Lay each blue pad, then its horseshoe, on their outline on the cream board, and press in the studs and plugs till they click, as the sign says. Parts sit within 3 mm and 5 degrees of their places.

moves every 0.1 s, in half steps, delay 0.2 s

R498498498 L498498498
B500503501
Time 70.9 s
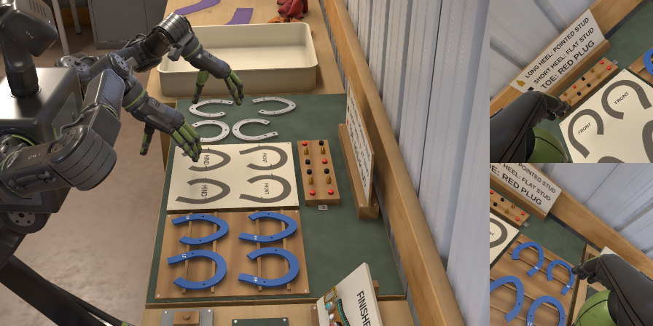C533 R452695574499600501600501493096t515488623i521606624m504606625r487607622l472604602e427651499 L474710663500600500400500507096t515512623i521394624m504394625r487393622l472396602e417702721

B501512504
B502524507
B503536510
B503545513
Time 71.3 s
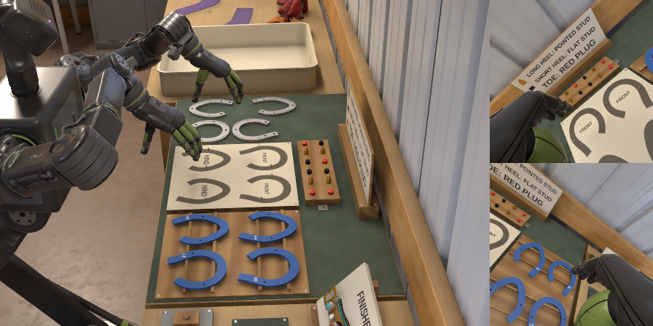C533 R453695578499600501600501494096t515488623i521606624m504606625r487607622l472604602e429651504 L474710667500600501400500506096t515512623i521394624m504394625r487393622l472396602e416702726

B503552515
B503554516
B503555516
B503553516
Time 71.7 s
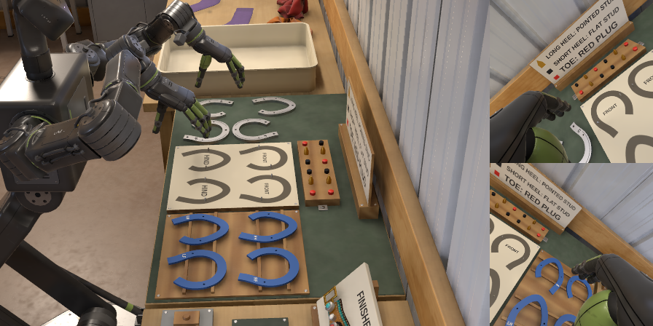C533 R457695606499600500600501498096t515488623i521606624m504606625r487607622l472604602e436651529 L474711695500600500400500501096t515512623i521394624m504394625r487393622l472396602e413702750

B503548515
B503541513
B503532509
B502521506
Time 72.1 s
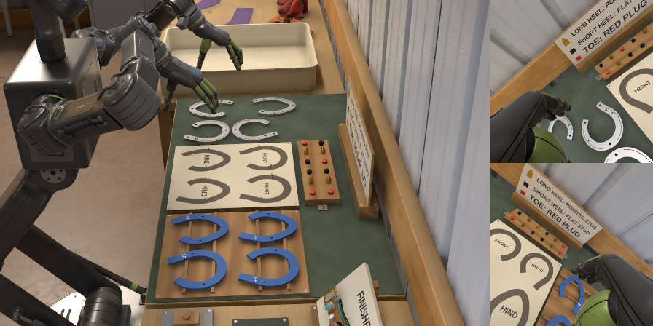C533 R459695631499600500600501503096t515488623i521606624m504606625r487607622l472604602e442651553 L472711721500600500400500497096t515512623i521394624m504394625r487393622l472396602e410702773

B500509503
hold
hold
hold
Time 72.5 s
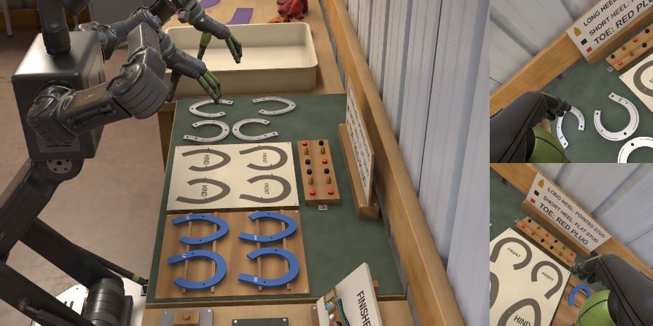C533 R459695637499600500600501504096t515488623i521606624m504606625r487607622l472604602e443652558 L472710728500600500400500496096t515512623i521394624m504394625r487393622l472396602e409702779

hold
hold
hold
hold
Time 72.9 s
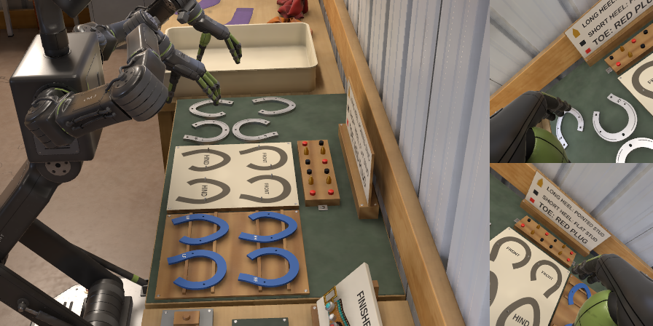C533 R459695637499600500600501504096t515488623i521606624m504606625r487607622l472604602e443651559 L472711727500600500400500496096t515512623i521394624m504394625r487393622l472396602e408702779

L496496496
hold
hold
Li499500500m500505500r500501500
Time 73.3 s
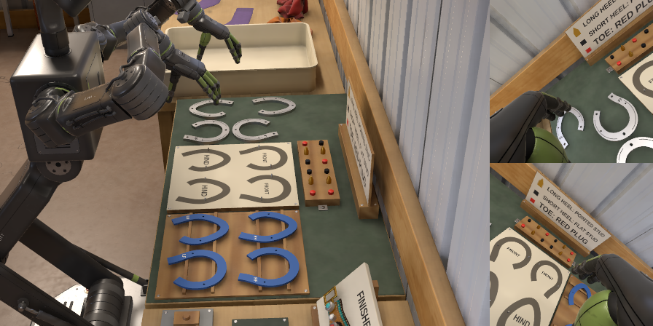C533 R459695637499600500600501504096t515488623i521606624m504606625r487607622l472604602e443651559 L472710727500600500400500496096t515512623i521394624m504394625r487393622l472396602e408702779

Li497500500m500529496r500518501l500505503
Li496500500m501553477r501547490l503533506
L498498498i495500500m502552460r502562461l507560489
Lm502530456r502543450l507557460
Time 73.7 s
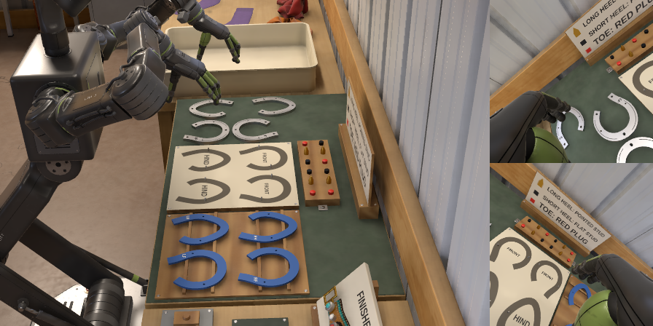C533 R459695637499600500600501504096t515488623i521606624m504606625r487607622l472604602e443651559 L472710728500600500400500496087t515512623i518395624m504426619r488416621l473407607e408702779

Lm501510472r501517458l502528455
Lm500501489l501505473
Lm500501497r501500494l501499492
Lr501500498l501500498
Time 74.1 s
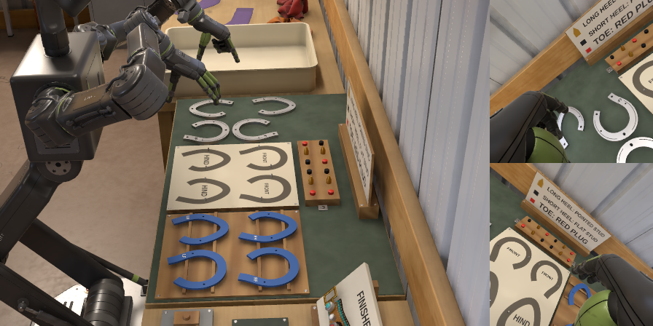C533 R459695637499600500600501504096t515488623i521606624m504606625r487607622l472604602e443651559 L472710728500600500400500496072t515512623i515395624m506456576r489460568l478461564e408702779

Rm500499500 Ll501500498
Ri498500500m500488501r500494501l500499500 Lr500500499
Ri496500500m500457488r500467498l502482507 Ll500500498
Ri495500500m502442464r502439474l505451500
Rm502457455r502446453l507438474
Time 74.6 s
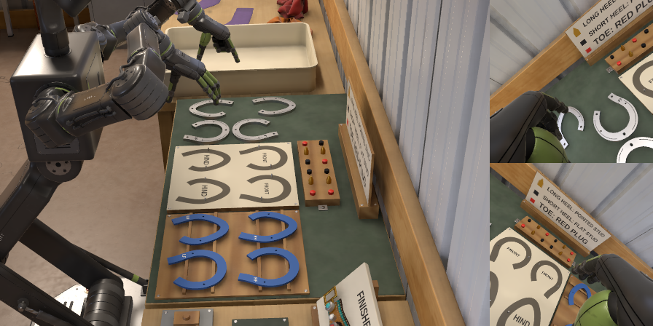C533 R459695637499600500600501504096t515488623i520606624m504598626r487602622l472603603e443651559 L472710728500600500400500496072t515512623i515395624m506457575r490460566l479462562e408702779

Ri498500500m502481466r504471452l505458454 Ll500500499
Rr502493474
Rm500498493r500499492l501500481
Rm500500496r500500495l501500493
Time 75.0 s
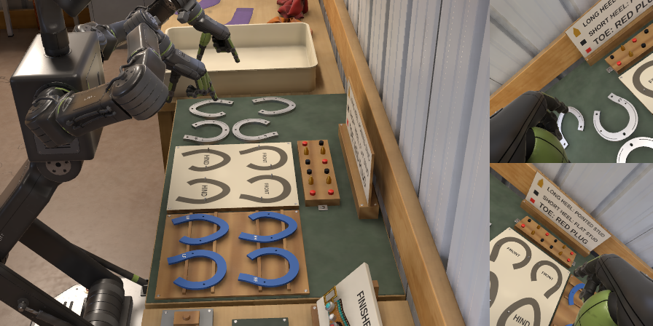C533 R459695637499600500600501504071t515488623i516605624m506544580r490540574l478538571e443651559 L472710728500600500400500496072t515512623i515395624m506457575r490460566l479461560e408702779

hold
hold
hold
hold
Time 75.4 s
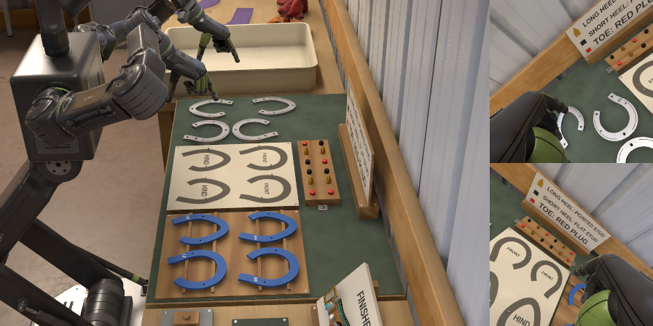C533 R459695637499600500600501504072t515488623i515606624m506544575r490540567l479539560e443651559 L472710728500600500400500496072t515512623i515395624m506457575r490460566l479461560e408702779

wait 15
R496500500502500500500
R492504503506500505500
R487508509511502511500
R480512516516504518500e501508494
R472516521524506522500e499510490
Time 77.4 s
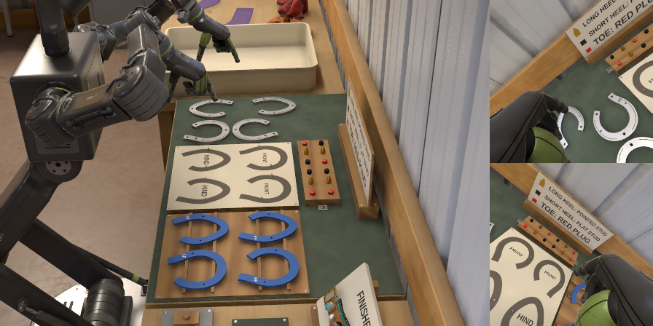C533 R458696639495600505600505504072t515488623i515606624m506544575r490540567l479539560e444653559 L472710728500600500400500496072t515512623i515395624m506457575r490460566l479461560e408702779

R465516527529508529500e501516486
R459514532535512538500e503522486
R452510538540516544500e502526484
R446502543543520550500e500526482
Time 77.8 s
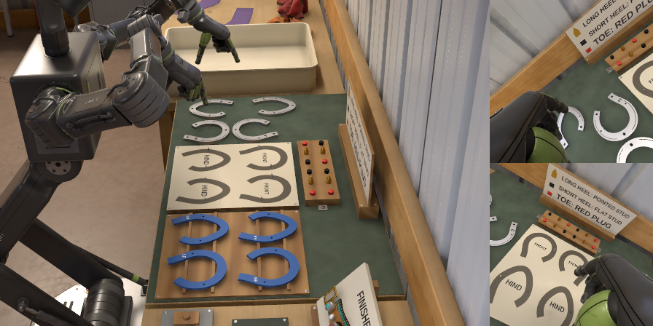C533 R450700646475593526596526500072t515488623i515606624m506544575r490540567l479539560e444656556 L472710728500600500400500496072t515512623i515395624m506457575r490460566l479461560e408702779

R443492547546524559500e500532480
R443478549550530567500e500538476
R449462547551536575500e498540476
R461446544550540583500e495538471
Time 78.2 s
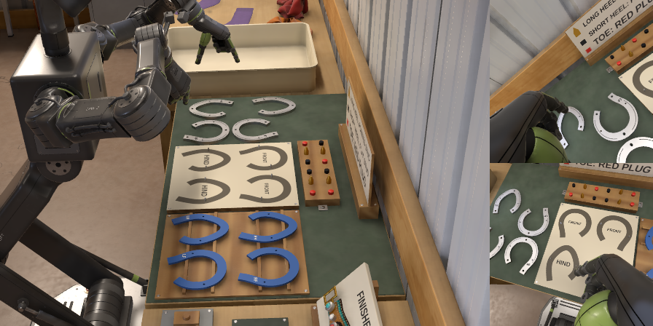C533 R437697658449560561576565499072t515488623i515606624m506544575r490540567l479539560e444662552 L472710728500600500400500496072t515512623i515395624m506457575r490460566l479461560e408702779

R476434538549544591500e493542473
R495422532549548599500e491544471
R518416522548550607500e489546471
R545416508547550613500e485544470
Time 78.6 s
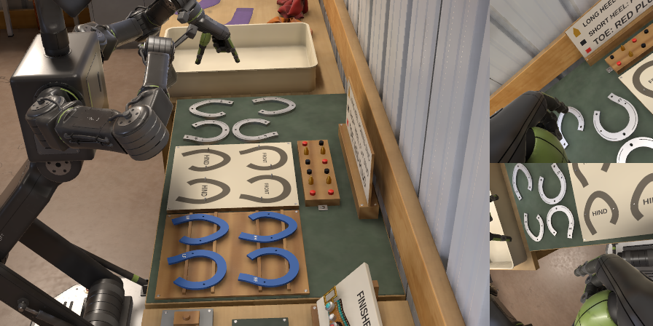C533 R432681668455497589520597513072t515488623i515606624m506544575r490540567l479539560e442671547 L472711728500600500400500496072t515512623i515395624m506457575r490460566l479461560e408702779

R573424493547552619500
R597438477544552623500
R612460463544552625500
R624486448544552627500
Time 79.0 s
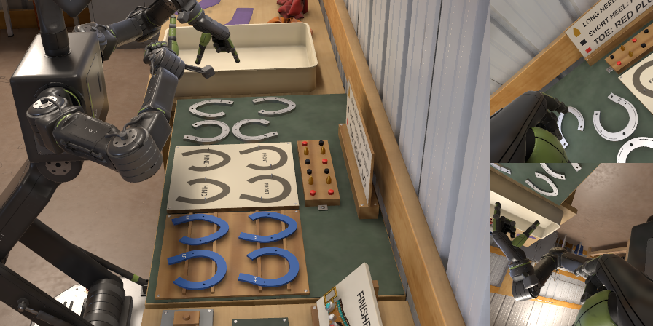C533 R450663668518452586452572550072t515488623i515606624m506544575r490540567l479539560e439680541 L472710727500600500400500496072t515512623i515395624m506457575r490460566l479461560e408702779

R629514432546552627500
R624542420546552623500
R613570411545554619500
R598592405545554613500
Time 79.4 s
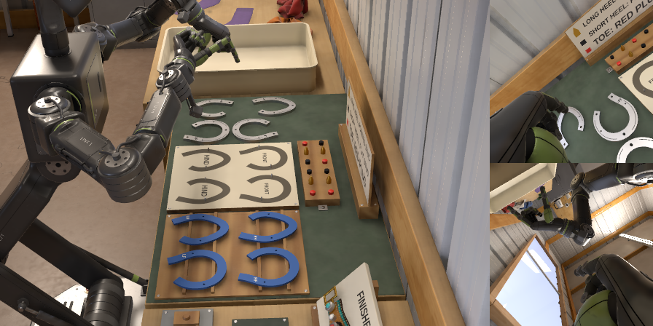C533 R480667653583480552446493584072t515488623i515606624m506544575r490540567l479539560e433688535 L472710727500600500400500496072t515512623i515395624m506457575r490460566l479461560e408702779

R576608401544556607500e470526479
R554620399542558603500e470518481
R530626400539558594500e470518481
R509626406534558586500e472516481
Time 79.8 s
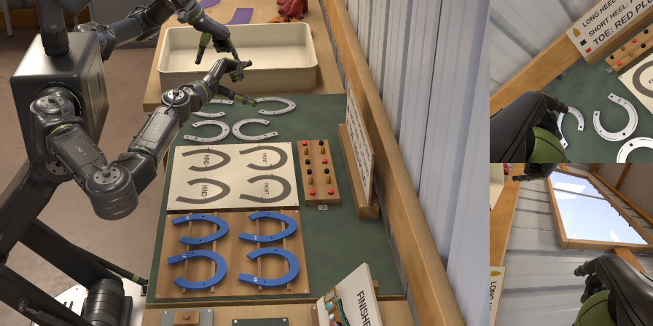C533 R498692630588544518512444582072t515488623i515606624m506544575r490540567l479539560e426693530 L472710727500600500400500496072t515512623i515395624m506457575r490460566l479461560e408701779

R491620411528558579500
R474608417523556571500
R463598426518552564500
R456586435515548556500
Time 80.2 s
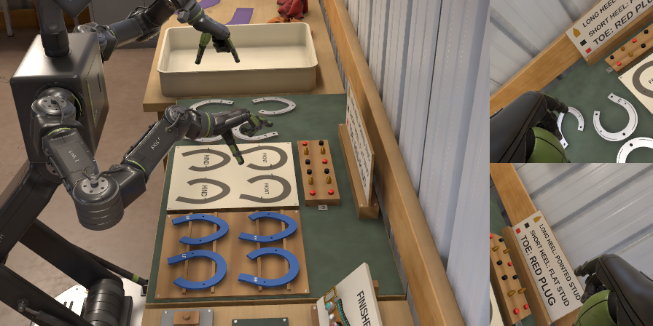C533 R496721610551586503574455550072t515488623i515606624m506544575r490540567l479539560e420696527 L472710727500600500400500496072t515512623i515395624m506457575r490460566l479461560e408702779

R453572443509544549500
R454558453506538541500
R458546460505532533500
R465534468503524526500
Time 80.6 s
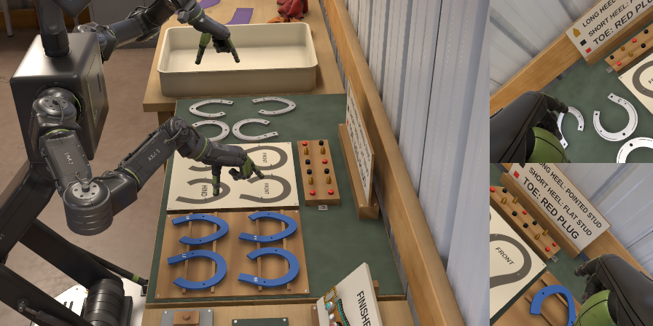C533 R485738597516599500597484518072t515488623i515606624m506544575r490540567l479539560e416697525 L472710727500600500400500496072t515512623i515395624m506457575r490460566l479461560e408702779

R472524477500518520500
R481514486499512512500
R490504495499506506500
hold
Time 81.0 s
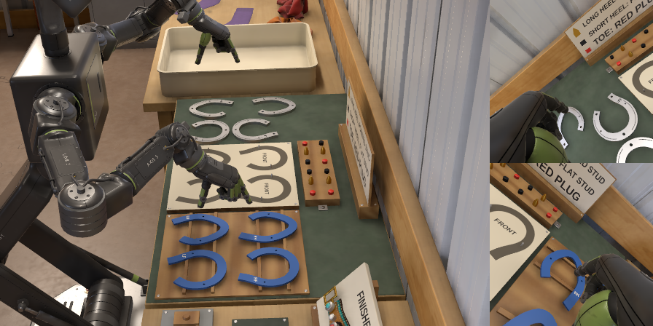C533 R478744592501600500600499503072t515488623i515606624m506544575r490540567l479539560e414697524 L472710727500600500400500496072t515512623i515395624m506457575r490460566l479461560e408702779

hold
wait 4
R496496500
hold
hold
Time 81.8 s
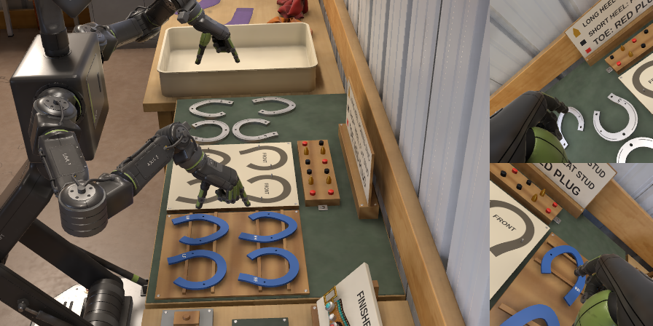C533 R478744592500600500600500503072t515488623i515606624m506544575r490540567l479539560e415697524 L472710727500600500400500496072t515512623i515395624m506457575r490460566l479461560e408702779

hold
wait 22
R498516500500498500500t500503501i500497501 L513510507t500497501i500506501
R498538500t500512501i500489501 L531524515500502500500t500488501i500517498
R498558500500498502500i500489501 L550538525i500516497
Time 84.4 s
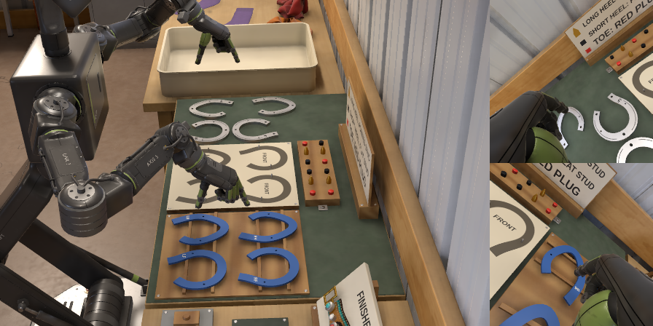C533 R478745592500600500600500503071t515488623i515605624m506544575r490540567l479539560e414697524 L473711728500600500400500496070t515512623i515396624m506457575r490460566l479461560e408702779

R498566498500498502500t500511500i500487497 L565548533500504500500t500489500i500515488
R498558500t500509495i500487488 L573554535t500491496i501513485
R500544500500498500500t500511489i500486483 L573554535500504498500t500489489i501511488
R498522500t501512483i501490486 L573554535500504498500t500488483i501510494
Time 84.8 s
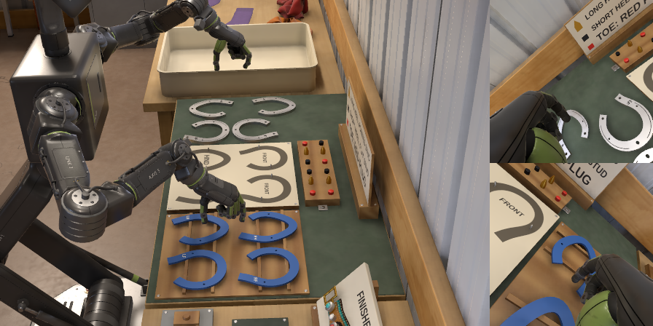C533 R478758592498600500600502504046t515504624i515586621m506544575r490540567l479539560e414702525 L486722734499600500400499498043t515497624i515420613m506457575r490460566l479461560e409707777

R498506500t500510487i501490494 L573554535500504498500t500490486i501507499
R498498500t501512493i501491499 L573554537t501489492
Rt499503499i500496499m500500499r500500499 L573554537500502496500t500494499i500501500
Rt501515495i502486494m500500497r500500497l500501498 L575554535500504496500t501492498i502510496m500500498r500500499l500499498
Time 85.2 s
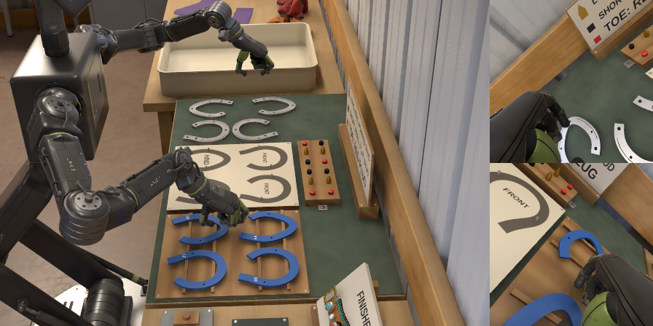C533 R478762592498600500600502505024t516518607i517572608m506544575r490540567l479539560e414703525 L502734742499600500400499501024t516482607i517430608m506457575r490460566l479461560e414712773

Rt500502499i500499500m501500500r500500499l500501500 L575554535500504498500t501500500i500501500m500500499r499500500l500499500
Rm500500501l500500501 L573554535500504498500t501499500
Rt501497502 L569554533t500499500m500500501
L556556526500502498500
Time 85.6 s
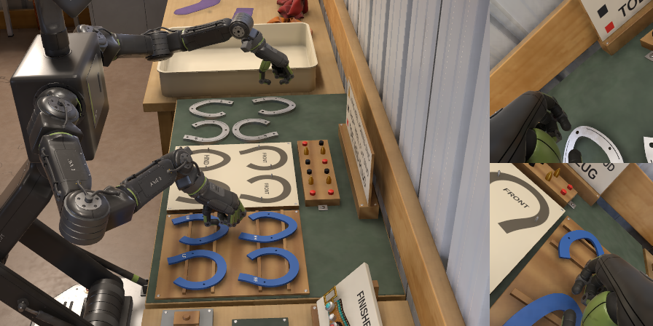C533 R478762592498600500600502505015t516525606i517567607m506543574r490540565l479539559e414703525 L518747750499600500400499504018t517477607i517433607m506457573r490460566l478461560e422716766

Rt500501500 L542558518r501500500
L521552510
L506542503
L500524500
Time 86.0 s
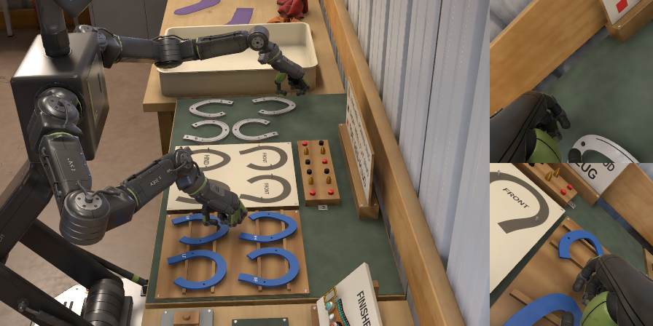C533 R478762592498600500600502505016t517525607i517569608m506544574r490540566l479539560e414703525 L528760755499600500400499505016t517475606i517431608m506457574r490460566l478461560e429719760

L498506500
hold
hold
hold
hold
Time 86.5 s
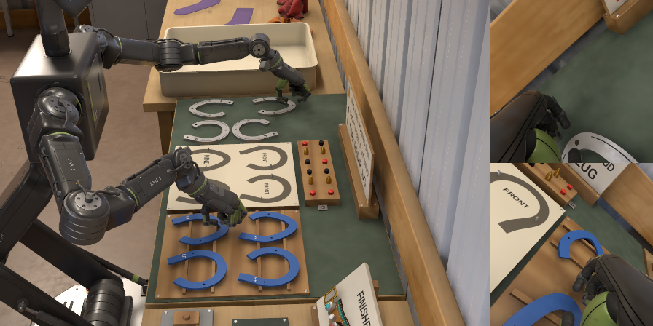C533 R478762592498600500600502505016t517525607i517569608m506544574r490540566l479539560e414703525 L528763755500600500400500505016t517475606i517431608m506457574r490460566l478460560e429721759

L498496500
L496494500
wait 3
R498502498500504500500
R500508496500508500500
